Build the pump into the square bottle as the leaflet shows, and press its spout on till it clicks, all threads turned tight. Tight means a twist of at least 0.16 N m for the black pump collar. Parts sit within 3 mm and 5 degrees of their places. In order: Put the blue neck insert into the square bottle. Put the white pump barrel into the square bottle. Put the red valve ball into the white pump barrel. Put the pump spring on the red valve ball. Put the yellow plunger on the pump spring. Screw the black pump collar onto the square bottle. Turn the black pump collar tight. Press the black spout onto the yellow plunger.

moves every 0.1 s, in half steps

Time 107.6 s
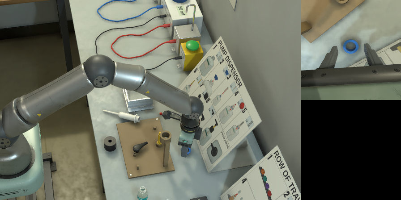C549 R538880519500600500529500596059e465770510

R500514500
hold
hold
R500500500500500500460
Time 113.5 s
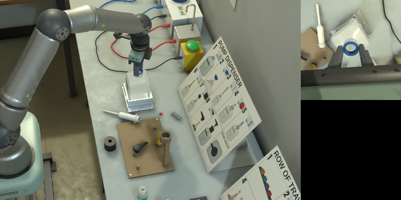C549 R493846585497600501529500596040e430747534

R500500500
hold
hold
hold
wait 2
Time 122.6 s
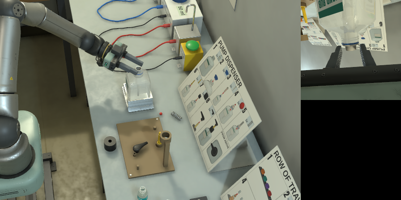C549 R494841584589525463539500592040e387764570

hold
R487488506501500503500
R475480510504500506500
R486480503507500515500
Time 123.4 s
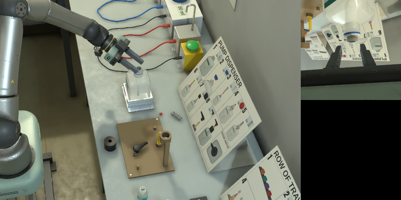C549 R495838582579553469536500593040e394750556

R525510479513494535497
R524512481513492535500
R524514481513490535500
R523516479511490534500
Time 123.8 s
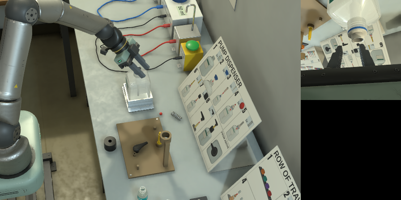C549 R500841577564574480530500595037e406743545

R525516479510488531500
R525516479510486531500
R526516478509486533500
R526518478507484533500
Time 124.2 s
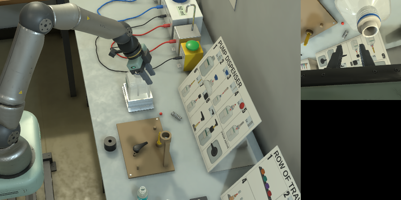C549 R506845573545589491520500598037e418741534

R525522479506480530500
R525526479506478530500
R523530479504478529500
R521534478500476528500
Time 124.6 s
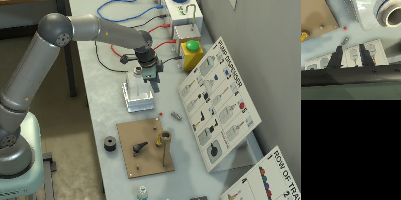C549 R511851568525597499504500600037e433745526

R518538481499472525497
R517542483500472523500
R514544486499470521500
R511546489498468516500
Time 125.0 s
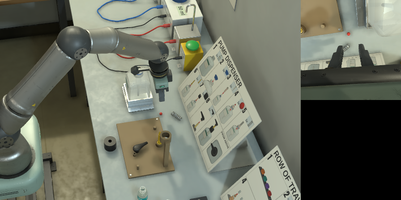C549 R515859565509600501484500599034e446752521

R508548490498468512500
R505546493496468509500
R501542496497470507500
R500534500499476504500
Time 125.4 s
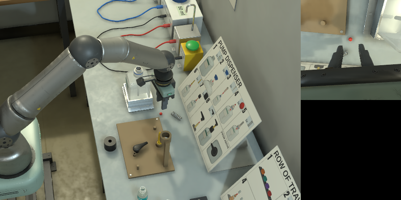C549 R516870564500600500459500591034e454760520

R501524498499482502500
R500512500500490500500
R500504500
hold
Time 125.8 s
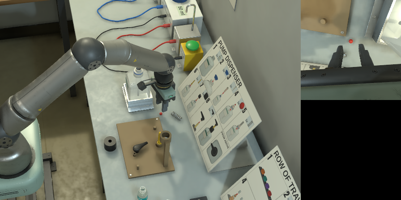C549 R516872563500600500453500588034e456762520

hold
R500518500
R500534500
R500538500
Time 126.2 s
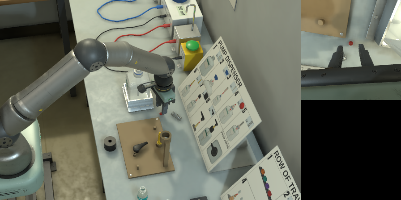C549 R516877563500600500453500588034e457764521

R498534499
R499532497
R501526498
R500516500
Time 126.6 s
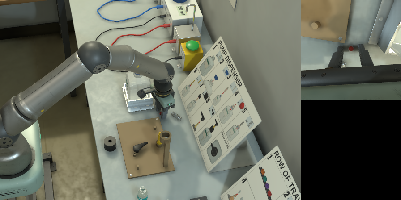C549 R516884563500600500453500588034e459767522

R500504500
hold
R501500498500500500466
R500500500
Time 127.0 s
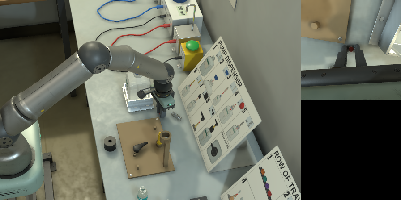C549 R516884563500600500453500588010e459767522

hold
hold
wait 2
R500476500
R500452500
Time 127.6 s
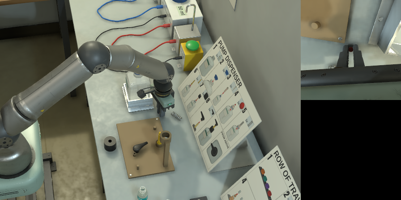C549 R516882563500600500453500588010e458766522

R494430504
R490416509
R483408517
R476410523
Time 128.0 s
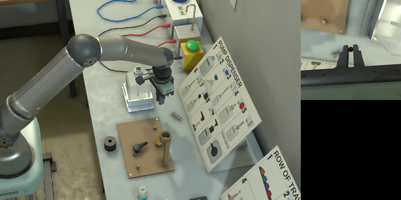C549 R514864565500600500453500588010e451757520

R467416530
R460420538
R453428544
R450434547
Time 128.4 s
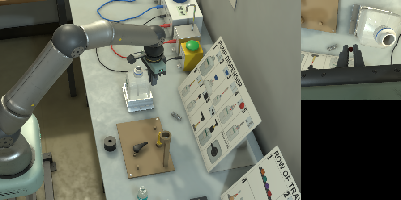C549 R505846573500600500453500588010e442749520

R450440547
R452446544
R461464536
R473480526
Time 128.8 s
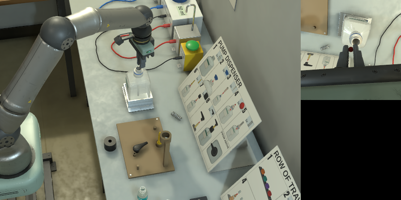C549 R494834583500600500453500588010e435744522

R488492515
hold
R500500500
hold
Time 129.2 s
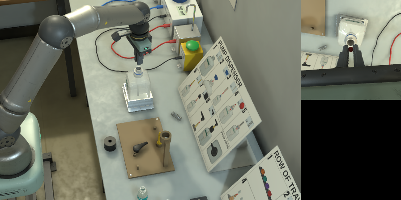C549 R493833585500600500453500588010e434744523

R500504500
R501518498
R501532498
R500536500
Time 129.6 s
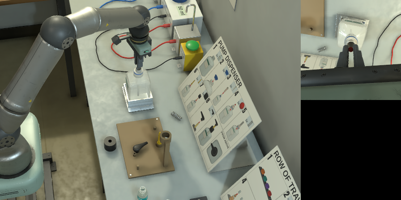C549 R493838584500600500453500588010e435745524

R500530500
R500516500
hold
hold
hold
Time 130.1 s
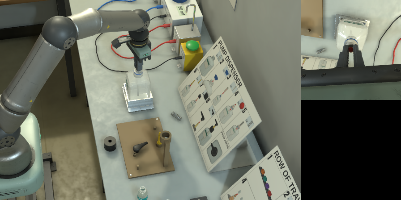C549 R493841585500600500453500588010e436746524

R500500500500500500518
hold
hold
hold
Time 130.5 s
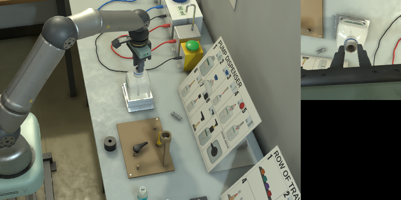C549 R493841585500600500453500588028e436746524

hold
hold
hold
hold
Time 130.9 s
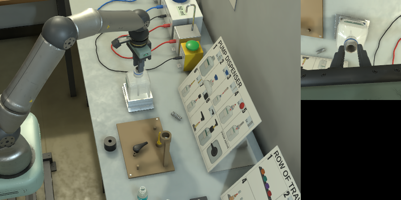C549 R493841585500600500453500588028e436746524

R503482497500504500500
R509466493500510500503
R526480482500520500500
R542508473500530500500
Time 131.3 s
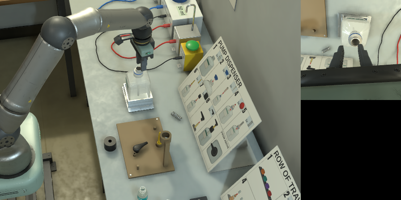C549 R497837582500600500464500593031e435745523

R551526468500534500500
R549530467500536500500
R546534468500536500500
R548536469500534500503e532524495
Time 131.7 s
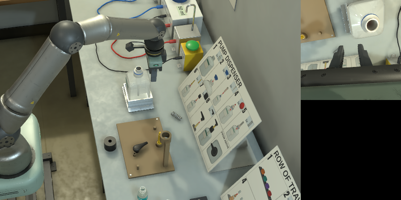C549 R508844575500600500490500600034e441749524

R548536469500534500500
R546538468500536500500
R544538469500536500500
R546538468500534500503
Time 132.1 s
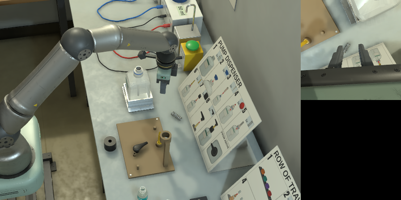C549 R518853568499600500518500598037e448755523

R545540470501534498500
R545540472501536498500
R543542471500536500500
R543544471500534500500
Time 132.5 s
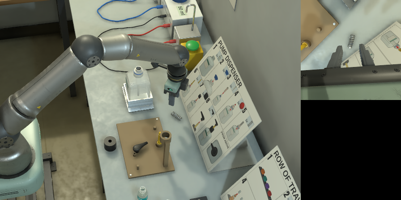C549 R528862561500600500544500590037e455763524

R538544474500532500500
R531544480500530500503
R520538486501524498500
R511528493501518498500
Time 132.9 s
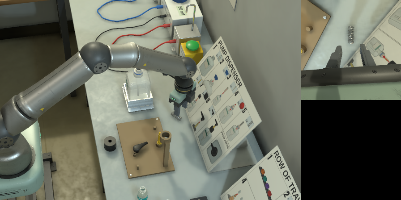C549 R534870557500600500560500580040e460770525

R503514497
hold
hold
hold
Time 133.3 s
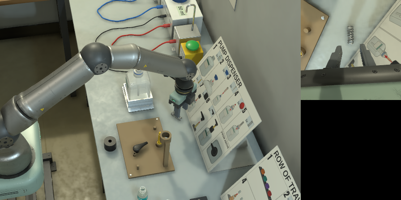C549 R534872557500600500563500577040e461771525

R498518499498506499500
R497534501498510499500
R497538501500508500500
R500534500500506500500
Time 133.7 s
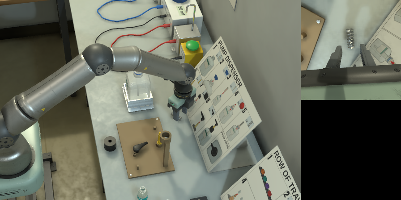C549 R534879557500600500568500573040e462774527

R498532499
R499526502
R500514500
hold
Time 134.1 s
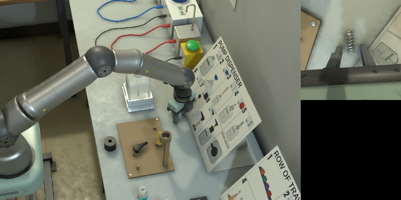C549 R534884557500600500568500573040e463777527

hold
R500500500500500500460
hold
hold
hold
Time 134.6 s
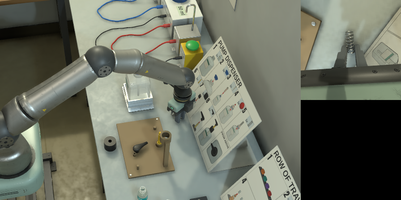C549 R534884557500600500568500573017e463777527

hold
hold
R500478500497500497500
R501456498493500491500
R503440497485500484500
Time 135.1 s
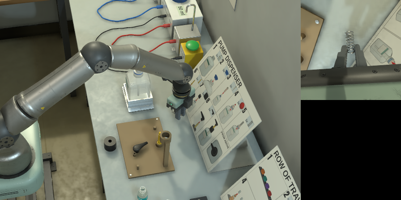C549 R534877556505600496568500573017e460773528

R503434497478500479500
R500426500475500476500
R495424502476500474500
R487426506476500474500
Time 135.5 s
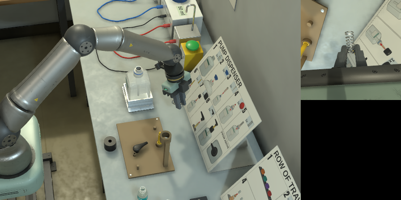C549 R534861557524595478568499573017e448764537

R481428512474500473500
R474432518474500473500
R468438522473502475500
R460446526473502475500
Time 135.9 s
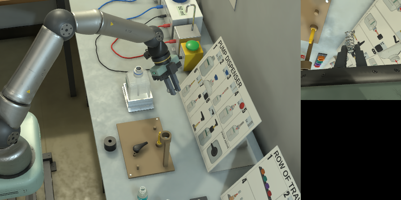C549 R527846561541582461569500573016e432757547

R455452530474500473500
R451456533474500473500
R448462536474500473500e435506542
R448468536474500473500e438512541
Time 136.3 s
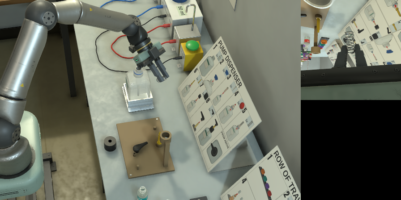C549 R516837568557563447568500573016e416757557

R446470535476500474500e436520544
R445472539475500476500e438524545
R445472539473502475500
R445474537476502474500
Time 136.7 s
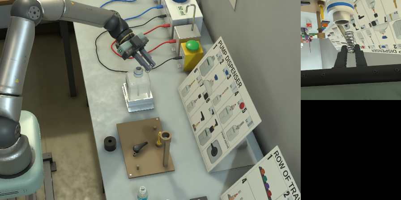C549 R504830577567539437569500573016e403762566

R449478534479500477500
R460486528481500482500
R473496520486500486500
R488500510
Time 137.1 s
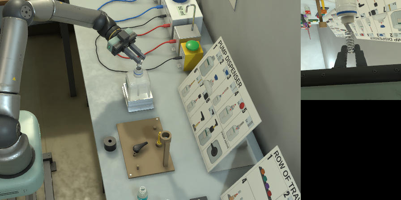C549 R496828582571523433568500573016e394768572

hold
R501500498
hold
R500502500
R500512500
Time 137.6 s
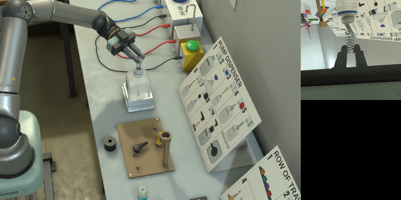C549 R495828582571523433568500573016e393768572

R499520502
R499518502498500499500
R497510501
R500504500
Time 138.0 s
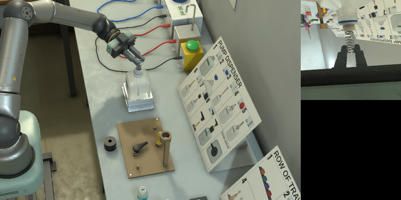C549 R495831582571522433568500573016e393771574

R501504498
R503504497
R503502497
R500502500495500496500
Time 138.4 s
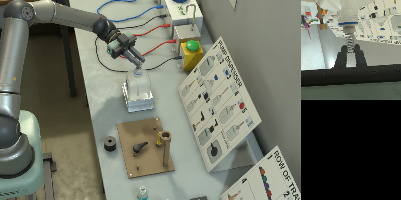C549 R496832582571522433568500573016e394771574

R497504503491500490500
R493506506487500484500
R493506506486500482500
R493508506485500484500
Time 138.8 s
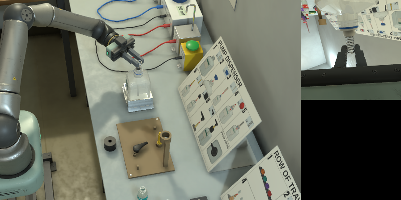C549 R495833583573508432569500573016e391778578

R496512505488500487500
R497516503492500493500
R497518501
R500518500
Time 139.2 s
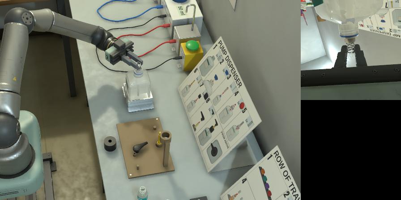C549 R494836584573499431569500573016e390785581

R500514500
R500508500
hold
hold
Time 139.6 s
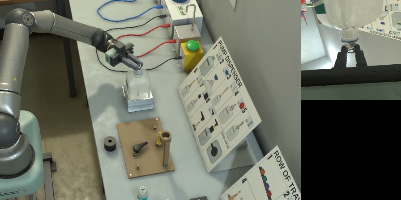C549 R494838584573499431569500573016e391786582

hold
R500500500500500500517
hold
hold
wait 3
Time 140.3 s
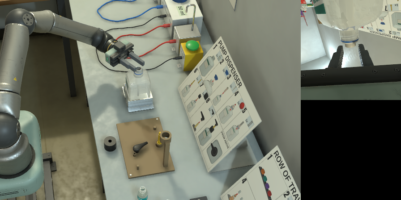C549 R494839584573499431569500573033e391786582

R490490509501500503500
R482482513506500507500
R494484487514502514500
R512494457520502520500
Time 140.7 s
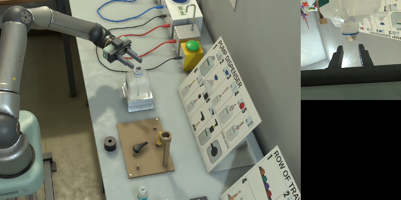C549 R492836584572507431569500572033e390780579

R523504440523502524500
R523512438525502524500
R523518438524502526500
R521520438524502526500
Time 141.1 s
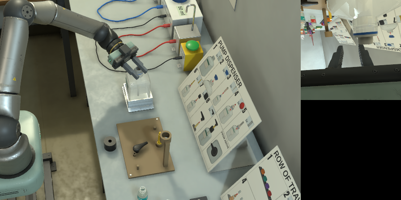C549 R497838570568533434570500572033e396765570

R521524439527502525500
R522524442527502525500
R522524442526502527500
R520524441524502526500
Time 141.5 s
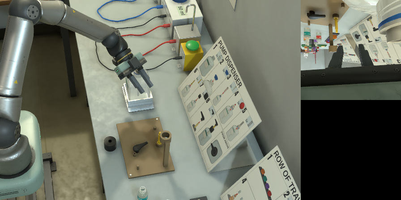C549 R502844557557558442571500571033e405754558

R520522441525502524500
R520522441527502525500
R520524441527502525500
R519524443527502525500
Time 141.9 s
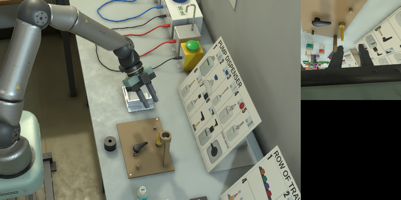C549 R507849544544578455572500569033e416746544

R519526445527500525500
R517528444525500524500
R515532450525502524500
R514534458524502522500
